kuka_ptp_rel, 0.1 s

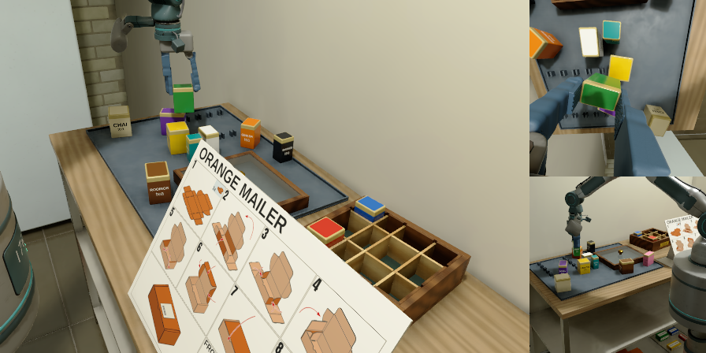R joints -40 51 75 -1 54 -37, 543 431 170, 1 -1 -100, -98 21 -1, 53. Torso joints 258. Base. Camera 295 -666 565, 38 77 -51, 91 -42 4

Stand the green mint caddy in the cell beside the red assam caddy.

PTP_REL {A1 1.86, A2 -0.96, A3 1.93, A4 -0.20, A5 -0.76, A6 4.70}
GRIP(43.0)
